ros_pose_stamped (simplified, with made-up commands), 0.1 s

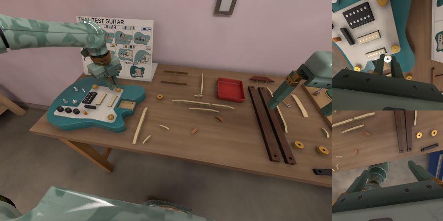R 393 -265 1120, 0 0 -100, 0 -100 0, 110. L 542 322 967, 1 0 -100, 86 -52 1, 19. Base. Head 10 52. Camera 144 13 1356, 61 11 -79, 17 -98 0
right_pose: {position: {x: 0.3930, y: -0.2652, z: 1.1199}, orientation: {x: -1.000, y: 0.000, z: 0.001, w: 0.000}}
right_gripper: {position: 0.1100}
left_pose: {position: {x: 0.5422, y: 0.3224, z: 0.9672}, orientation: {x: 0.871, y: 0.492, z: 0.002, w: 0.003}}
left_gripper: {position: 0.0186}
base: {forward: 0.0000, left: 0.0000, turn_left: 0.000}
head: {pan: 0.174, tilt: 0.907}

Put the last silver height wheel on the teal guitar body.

right_pose: {position: {x: 0.3931, y: -0.2654, z: 1.1202}, orientation: {x: -1.000, y: 0.000, z: 0.000, w: 0.000}}
left_pose: {position: {x: 0.5404, y: 0.3751, z: 0.9682}, orientation: {x: 0.798, y: 0.603, z: 0.003, w: -0.002}}
left_gripper: {position: 0.0000}
head: {pan: 0.173, tilt: 0.908}
